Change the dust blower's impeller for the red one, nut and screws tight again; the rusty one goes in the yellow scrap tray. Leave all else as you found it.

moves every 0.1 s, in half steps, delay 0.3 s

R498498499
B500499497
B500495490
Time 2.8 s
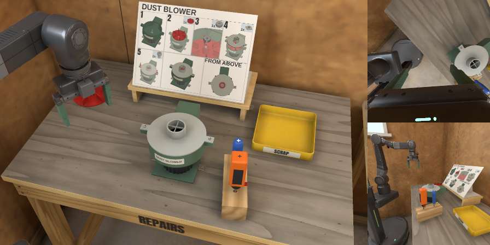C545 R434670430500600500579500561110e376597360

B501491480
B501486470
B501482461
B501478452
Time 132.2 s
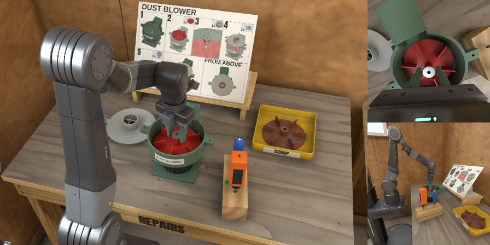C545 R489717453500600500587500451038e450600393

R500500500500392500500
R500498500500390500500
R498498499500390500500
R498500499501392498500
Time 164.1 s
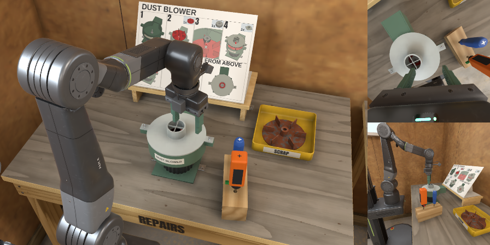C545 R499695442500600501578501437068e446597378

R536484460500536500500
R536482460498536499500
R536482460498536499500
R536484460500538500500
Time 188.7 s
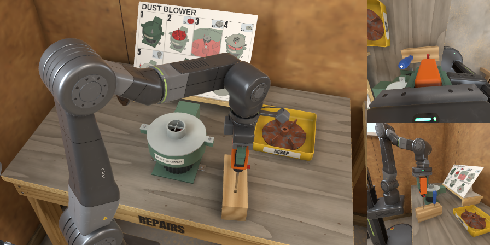C545 R532691411500600500489500401042e453597376

R497540500
R498542499
R497544497
R497540500500500500500
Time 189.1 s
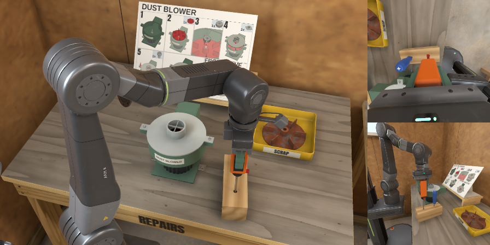C545 R531697411500600500489500401042e455598377

R497534500
R498520499
R498508499
hold
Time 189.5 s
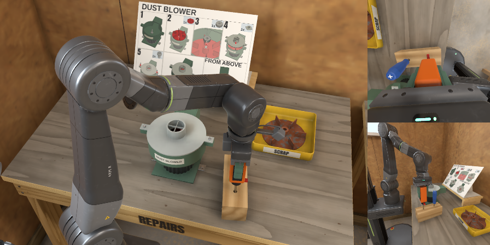C545 R531707411500600500489500401042e459599380

R497498500
hold
hold
hold
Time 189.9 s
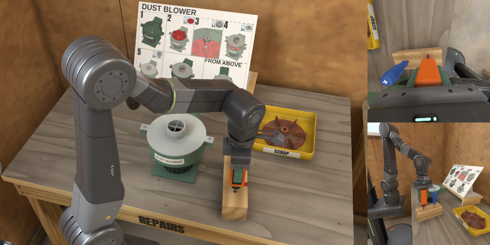C545 R531710411500600500489500401042e461599381

hold
R497498500
hold
hold
R497500500500500500526
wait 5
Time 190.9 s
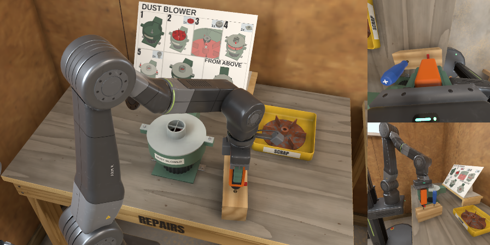C545 R531710411500600500489500401046e461599381

R497490500
R497474500
R500456500
R498440499
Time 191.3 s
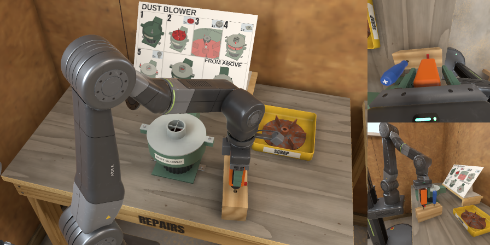C545 R531710411500600500489500401068e461599381

R496430499
R494422498
R485420493
R469418484
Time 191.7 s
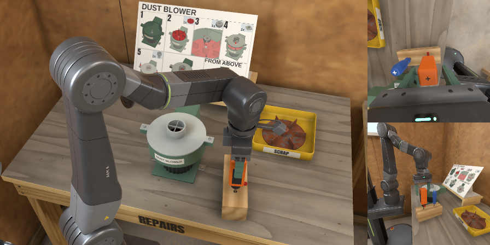C545 R531699411500600500489500401068e457598379

R446436474
R424466463
R417494459
R418514461
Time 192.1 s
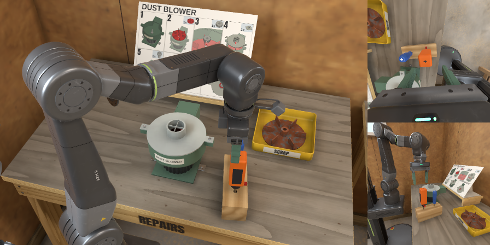C545 R526682409500600500490500401068e448596372

R433522468
R454518477
R475512487
hold
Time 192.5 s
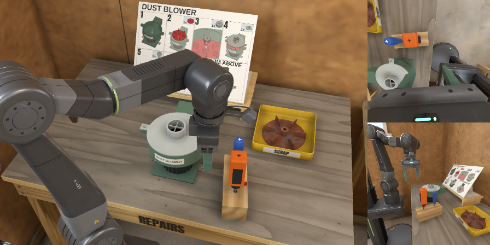C545 R509682400500600500490500401068e432596360

hold
R500500503
hold
hold
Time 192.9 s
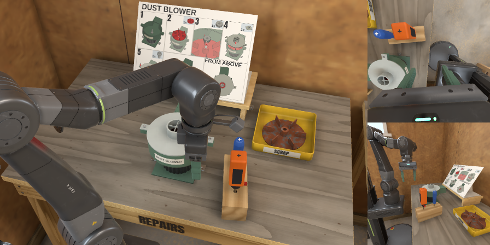C545 R504684398500600500489500401068e427597356

hold
hold
hold
hold
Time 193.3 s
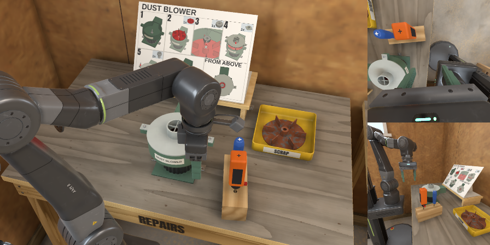C545 R504684398500600500490500401068e427597356

hold
hold
hold
hold
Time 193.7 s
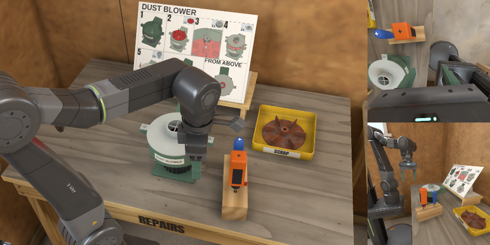C545 R504684398500600500489500401068e427597356

done
